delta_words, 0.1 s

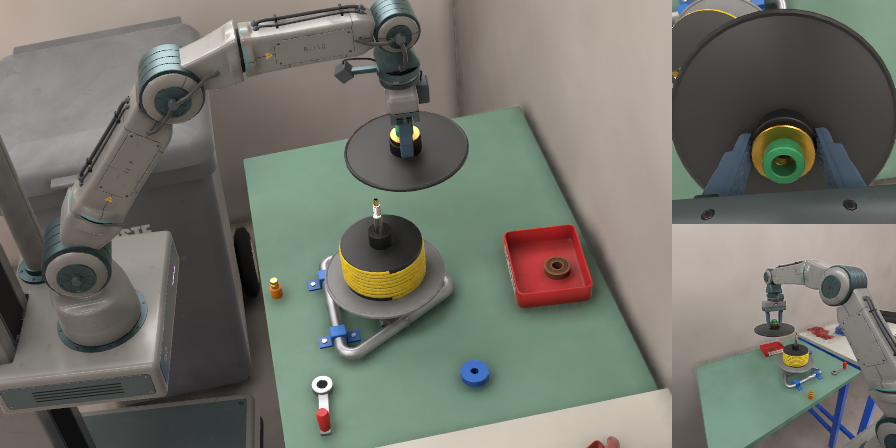R -15 1096 1380, 0 100 0, -7 0 100, 53. Camera 1379, -8 68 73, 99 12 0

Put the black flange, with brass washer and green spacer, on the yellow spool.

R left 26 up 17 near 45 tipaway 0 close 10
